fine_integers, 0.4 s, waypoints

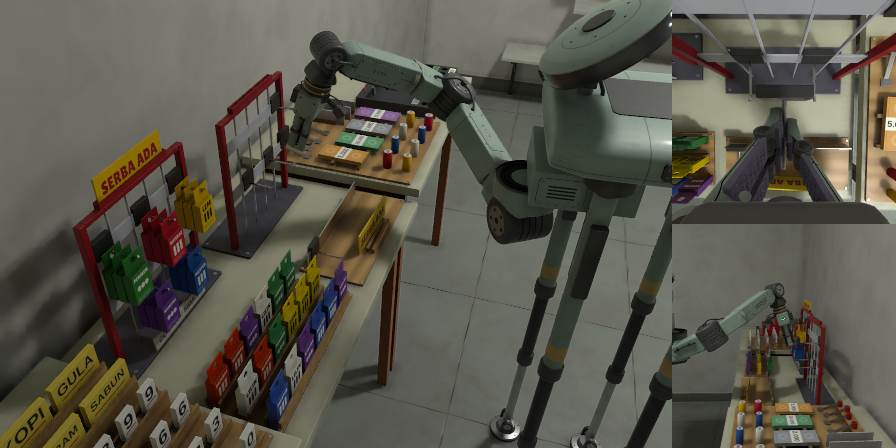R 758 -101 1016, 33 -4 -94, -12 -99 0, 3. Base. Camera 368 1159 1729, 18 -79 -59, -97 -23 0
75813,-10094,101625,30743,-1852,5216,301,0,0,0

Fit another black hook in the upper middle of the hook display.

81436,-10427,106425,30720,-1759,5347,1,0,79,1
